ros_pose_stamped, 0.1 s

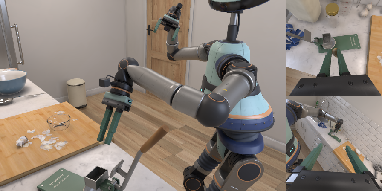R 320 -91 1299, 22 91 -36, 91 -7 40, 80. L 492 456 1069, 26 52 -81, 90 -45 1, 18. Camera 331 1075 1463, 7 -92 -38, -100 -8 0
right_pose: {position: {x: 0.3198, y: -0.0908, z: 1.2992}, orientation: {x: -0.522, y: -0.639, z: -0.511, w: 0.243}}
right_gripper: {position: 0.0800}
left_pose: {position: {x: 0.4919, y: 0.4562, z: 1.0685}, orientation: {x: -0.809, y: -0.503, z: -0.261, w: 0.157}}
left_gripper: {position: 0.0175}

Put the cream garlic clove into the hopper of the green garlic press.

right_pose: {position: {x: 0.3198, y: -0.0908, z: 1.2992}, orientation: {x: -0.522, y: -0.639, z: -0.510, w: 0.243}}
left_pose: {position: {x: 0.4735, y: 0.4828, z: 1.0696}, orientation: {x: -0.802, y: -0.515, z: -0.259, w: 0.160}}
left_gripper: {position: 0.0157}
